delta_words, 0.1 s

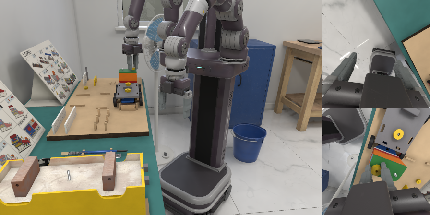R -147 323 1287, 0 100 0, -78 0 -62, 24. L 50 359 808, 0 100 0, -78 0 62, 94. Base. Camera 483, 0 40 92, 100 -1 0

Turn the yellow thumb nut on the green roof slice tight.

R away 1 cw 27 close 8 L right 0 B500500500
